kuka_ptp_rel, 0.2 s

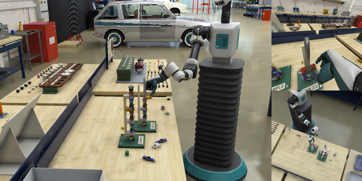R joints 36 1 69 -43 -87 111, 597 -369 975, 48 -14 -86, -28 -96 0, 21, tips 15 22 124, 15 72 126, 6 43 74, -10 41 66, -21 39 60. Torso joints 411. Base. Camera 2194 287 1587, -86 -40 -32, -42 91 -1

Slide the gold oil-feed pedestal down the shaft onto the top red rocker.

PTP_REL {A1 -0.42, A2 0.21, A3 0.71, A4 0.20, A5 -0.16, A6 -0.23}
GRIP(29.6)
SET_thumb({thumb_x -0.3, thumb_y -10.9, thumb_z 0.0})
SET_index({index_x 0.0, index_y 10.1, index_z 0.8})
